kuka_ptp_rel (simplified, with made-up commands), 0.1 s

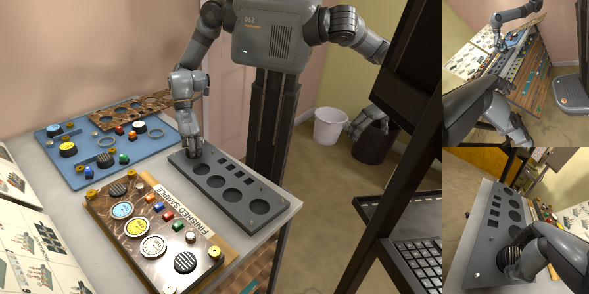R joints 2 32 -27 129 31 -79 4, 453 -122 934, -7 -2 -100, 77 63 -7, 42, tips 17 16 124, 26 74 124, 6 75 124, -14 43 56. L joints -56 34 50 143 100 -89 -65, 201 400 1002, 0 0 -100, -50 87 0, 96, tips 17 13 122, 29 -106 123, 6 -107 125, -18 -107 121. Torso joints 738. Base. Camera 1136 294 1533, -73 -33 -60, -43 90 1

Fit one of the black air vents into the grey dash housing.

R: PTP_REL {A1 -1.94, A2 0.24, A3 -0.62, A4 0.62, A5 -2.33, A6 2.60, A7 -0.51}
R: GRIP(27.3)
L: PTP_REL {A1 -0.08, A2 -0.09, A3 0.06, A4 0.09, A5 0.02, A6 -0.01, A7 -0.04}
